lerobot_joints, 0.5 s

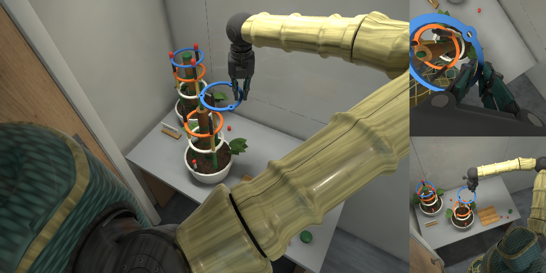R joints 115 43 63 111 -76 -76 45, 692 -161 466, 0 0 -100, 29 -96 0, 16. Torso joints 807. Base. Camera 37 -346 1051, 56 30 -77, 37 -93 -10
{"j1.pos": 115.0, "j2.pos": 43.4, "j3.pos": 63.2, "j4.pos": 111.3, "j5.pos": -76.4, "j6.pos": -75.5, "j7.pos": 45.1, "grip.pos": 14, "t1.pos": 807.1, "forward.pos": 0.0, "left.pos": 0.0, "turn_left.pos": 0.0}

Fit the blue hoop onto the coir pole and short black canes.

{"j1.pos": 115.0, "j2.pos": 38.2, "j3.pos": 64.2, "j4.pos": 115.0, "j5.pos": -76.1, "j6.pos": -73.6, "j7.pos": 54.0, "grip.pos": 0, "t1.pos": 807.4, "forward.pos": 0.0, "left.pos": 0.0, "turn_left.pos": 0.0}
